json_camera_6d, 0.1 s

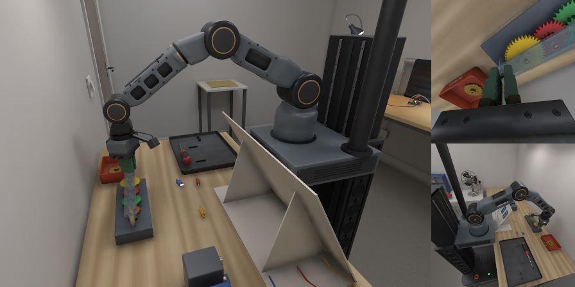R -269 72 788, 2 90 43, -11 43 -90, 8. Base. Camera 498, -1 -90 -43
{"arm": {"position": [-0.269, 0.072, 0.788], "rotation": [0.994, 0.033, -0.106, -0.110, 0.428, -0.897], "gripper": 0.008}, "base": [0.000, 0.000, 0.000]}

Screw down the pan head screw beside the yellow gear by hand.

{"arm": {"position": [-0.269, 0.072, 0.788], "rotation": [0.821, 0.231, -0.523, -0.571, 0.356, -0.739], "gripper": 0.000}, "base": [0.000, 0.000, 0.000]}
